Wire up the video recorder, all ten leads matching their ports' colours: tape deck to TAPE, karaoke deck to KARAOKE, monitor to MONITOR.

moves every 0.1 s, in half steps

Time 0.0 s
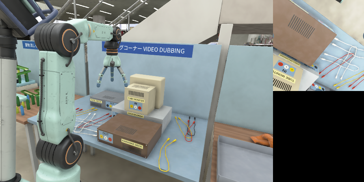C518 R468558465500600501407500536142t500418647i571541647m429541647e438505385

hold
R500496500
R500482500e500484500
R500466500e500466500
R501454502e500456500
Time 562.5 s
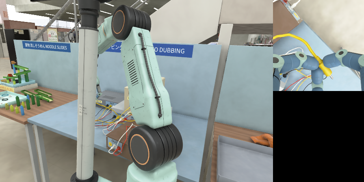C518 R441581455499600500401499515005t500492631i513508632m492503631e496491391

R580526491499570498500
R577530491499570498500
R573538489499570498500
R561548482499568498500
R548558477500568500500
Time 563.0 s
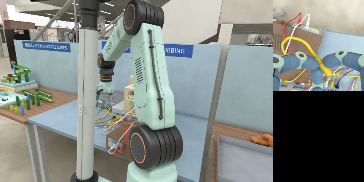C518 R464591451499600500436499577005t500492631i513508632m492503631e505487387

R530568473500570500500
R512576472499570498500
R496578471500570497500i488492491m509498494
R484576472502568499500
R480576475502568499500
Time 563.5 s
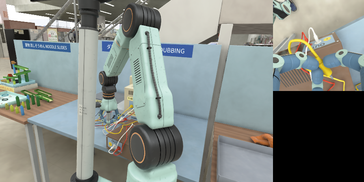C518 R466612444500600501497499600005t500492631i513508632m492503631e502490392

R480576480501568494500
R477574485503562478500
R476570490509550461500
R476566500511530455500
R476562505507512455500
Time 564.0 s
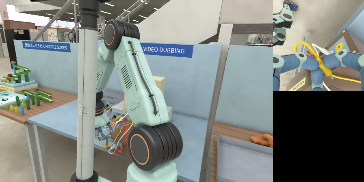C518 R461631441525597502542487590005t500492631i513508632m492503631e484502403

R480556507503502460500
R485546506502500466500
R489536505503500473500
R492524503503500483500
R496512501501500492500
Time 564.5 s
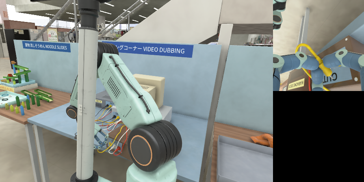C518 R458642442550586503538474589005t500492631i513508632m492503631e467519410

hold
R500500500
hold
R501502502500498500500
R505512504502496499500
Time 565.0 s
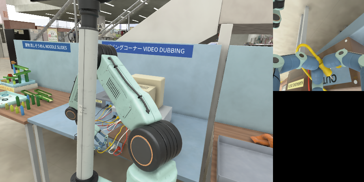C518 R458643442552585504537473589005t500492631i513508632m492503631e466520410

R511522505502494496500
R514528505502492496500
R514528505502490496500
R513528508502490496500
R512526506502490496500
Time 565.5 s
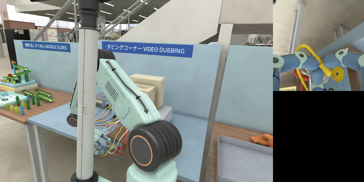C518 R461651445555583510528470591005t500492631i513508632m492503631e464524412

R507516502
hold
hold
hold
R504500509499500498500
R510502517496498498500
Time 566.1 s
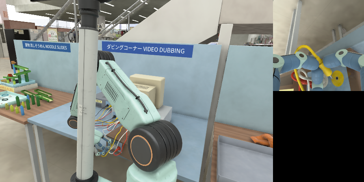C518 R462652445556582512527469591005t500492631i513508632m492503631e463526413

R515502517
R519502513
hold
R506500505
Rt500508495i487494490m508500495
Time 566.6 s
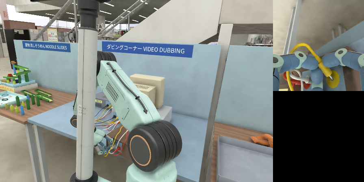C518 R465652448556582511525470592005t500491632i514507632m492502630e465527415

hold
hold
hold
hold
hold
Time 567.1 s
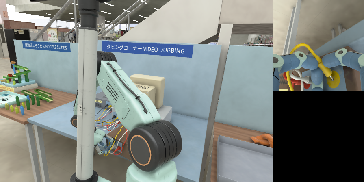C518 R465652448556582511525470592005t500491632i514507632m492502630e465527415

R504498499503500500500
R503498500508494497500
R503496500515488494500
R502492499520480490500
R500486497522472486500
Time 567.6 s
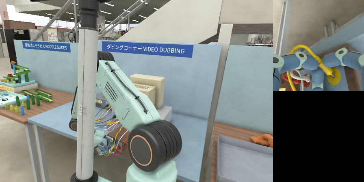C518 R465651448558578524516460591005t500492631i514507632m493503631e462526412

R502484496524468485500
R503482498527468486500i487493492m508497493
R506482498525468484500
R504484499522470486500
R503490500514482492500
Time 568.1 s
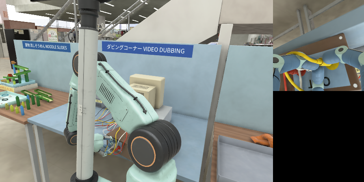C518 R466647449556561556484442580006t500492631i518505634m494503630e456527406

R501494502508494497500
hold
hold
hold
hold
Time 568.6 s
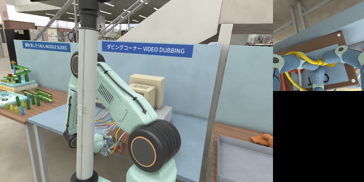C518 R466647449555559559481440577006t500492631i518505634m494503630e455527406

hold
hold
R501500502
R502500506t500511492i478493485m512494490
R507498510t500512492i478492484m513493489
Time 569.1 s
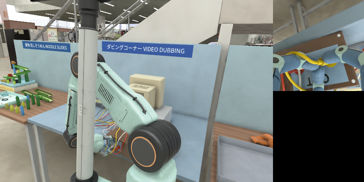C518 R466647449555559559481440577006t500492631i518505634m494503630e455527406

R511498515i477492484
R513498518
R513500518
hold
R511500512
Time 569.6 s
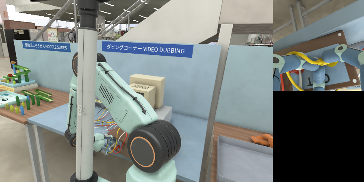C518 R466647451555559560481440577006t500493631i519503634m495504630e456527407

hold
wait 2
R510500510
R508500511
R509500513
R512500516
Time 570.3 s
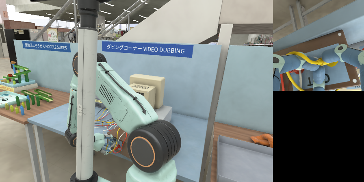C518 R467647452555559560481440577006t500493630i519503634m495504630e456527408

R512500516
R513500515
R513500515
hold
hold
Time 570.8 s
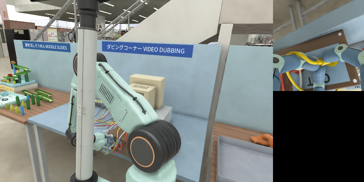C518 R467647453555559560481440577006t500493630i519503634m495504630e457527408

hold
hold
R513500518
R513500521
R513500521
hold
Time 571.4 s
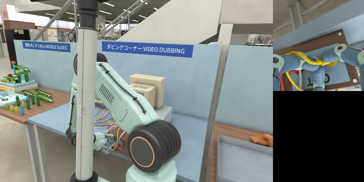C518 R467647453555559560481440577005t500493630i519502633m495503630e457527409

hold
hold
R505500511
R499500506
R499500506
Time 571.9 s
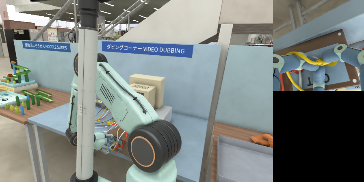C518 R467647453555559559481440577005t500493630i519503634m495503630e457528408

hold
R500500507
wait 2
R501500509
R501500512
R505500516
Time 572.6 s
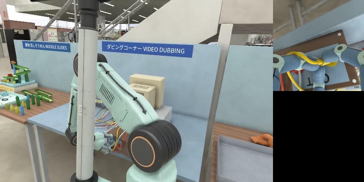C518 R466647454555559559481440577005t500493630i519503634m495503630e456528408

R509500519
R511498522
R515500524
hold
hold
R515500521
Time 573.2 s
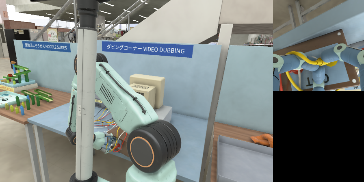C518 R466646455555559560481440577006t500492630i519501633m495503629e457528409

R517500523
hold
hold
hold
hold
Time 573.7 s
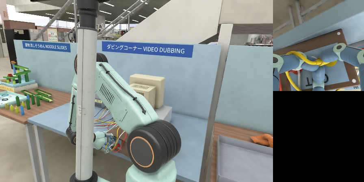C518 R466646455555559560481440577006t500492629i519500632m495503629e458528409

R515500521
hold
hold
R506500508
R499500498t500512494i477496486
R499502498t500507496i481497489m506496493
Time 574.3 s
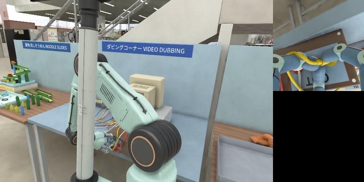C518 R466646454555558559481439577005t500493630i519501633m495503630e457528409

Rt500498500i489501495m497501499
Rt500491502i496504499m491504502
Rt500491503i497505500m491505504
Rt500491503i496506499
Ri495506499
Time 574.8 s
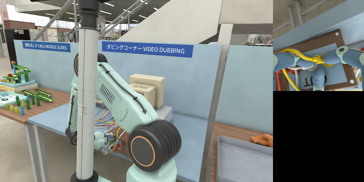C518 R466646455555558560481439577018t500483632i517507633m487508633e457528408

R502500499t500496502i495504499
Ri496503499m499501500
Ri497502499m498501500
hold
R500500500i498499499
Rt500501500m498502501
Ri500498500m499501501
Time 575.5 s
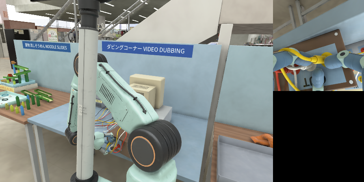C518 R466646454555558559481440577019t500481633i513511632m486507632e456528408

R497506502502510503500t500504498i498496498m503499499
R492512506505518506500t500507496i494493496m508496496
R494512505505514506500t500509494i490492493m511494493
Rt500506497i494495496m505497497
Rt500506497i493494495m503498498
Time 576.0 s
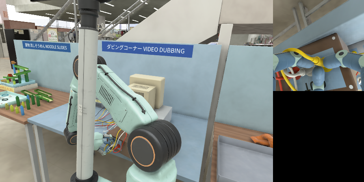C518 R465648455558559556490437577010t500485632i513509632m492504628e455530409

Rt500507497i491493494m504498499
R501500502t500508495i489492492m506497497
Rt500509495i487491491m507496496
Rt500511493i484489487m509494494
R504496502t500513492i481488484m510494493
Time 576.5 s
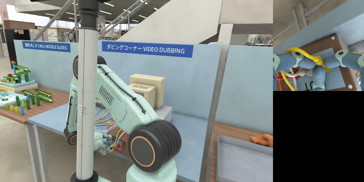C518 R464648455558559556490437577005t500487631i513509633m497502625e455530409

R508494504t500513491i481487483m509494494
R513494508t500513491i480488483
R517494513i479488483m505496498
R519496516t500514491m504497499
R520496517
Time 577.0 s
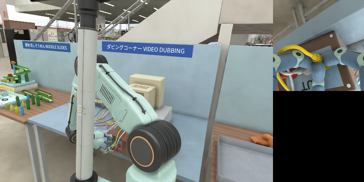C518 R466647456558559556490437577005t500488632i515505633m504497620e457529410

R518496514
hold
Rt500515490i476491483m501500503
hold
hold
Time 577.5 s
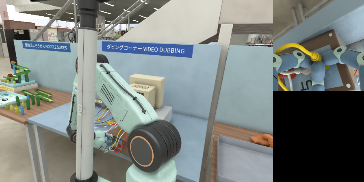C518 R466647457558560556490437577007t500489633i516504633m505496619e458529410

R517500510502504496500
R521500512
R521500512
R521498512
R518500511
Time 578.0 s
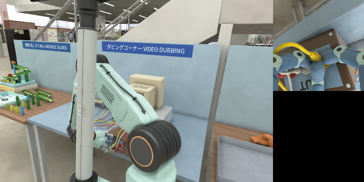C518 R467647458559559556489437577008t500489633i516503633m506495618e458529411

R515502511
hold
R514500512
R510500507
R507500502t500515489i475491483
R504500499t500509492i480495488m495505508
R502500496t500499497i492501496m484510512
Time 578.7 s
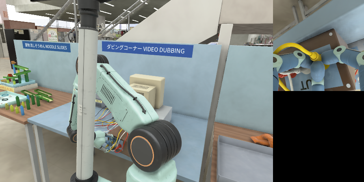C518 R467647457559559556490437577007t500489633i516503633m506496618e458529411

R499500496t500491500i502504499m481512513
R499500496t500490500i503505499m477513512
R498494494t500491501i504506501
R500486493500502503500t500494501i502505501m485509506
R505470489495508511500i500502500m488509504
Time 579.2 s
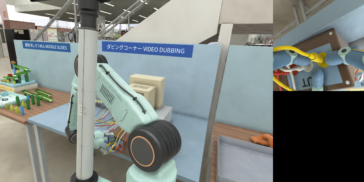C518 R466646455559559555491437577024t500478633i519510633m485507631e457528409

R507456485488514521500m491508504
R505450489482526533500t500502500
R498450494482538543500m502499500
R495456496485540543500m505496498
R496464498487534537500m505496498
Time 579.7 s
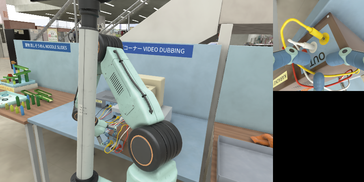C518 R467634452549581532529451582029t500479633i518510632m479513634e473510406

R497480500492520523500
hold
hold
R491504501505502494500t500498500i502501501m498501500
R484508502512504489500
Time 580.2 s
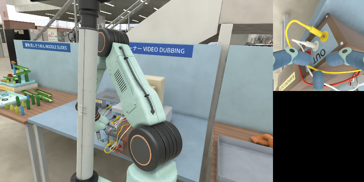C518 R466632451544586526540455580027t500478633i518510632m481511633e476507405

R472514503518504484500i502501500
R464516504523506481500
R462520503525506477500
R464522502527508476500
R470528502527508476500
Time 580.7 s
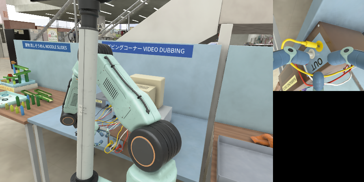C518 R457637452561569539535433566030t500477633i520511632m479512633e460520405

R475534503526506478500
R488538501526506478500
R502540499525506477500
R514536499520506480500
R524532500515504487500t500501499i499500500m501500499
